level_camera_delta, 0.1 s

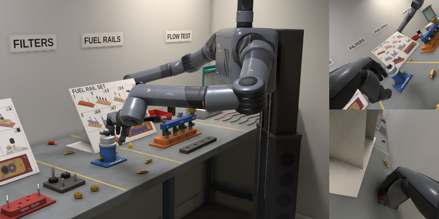R -257 524 2083, 0 100 0, -85 0 -53, 15, tips 17 28 124, 25 60 125, 6 59 125, -13 40 67. L -164 395 1372, -21 89 40, 41 46 -79, 33, tips 17 -22 123, 26 -71 125, 6 -71 125, -13 -40 67. Base. Camera 544, 0 21 98, 100 0 0

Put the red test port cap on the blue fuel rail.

R500500500500500500485t501510497i500495498m500499498r500500497 L500500500500500500501t501501501i500500500m500500500r500500499 B500500500
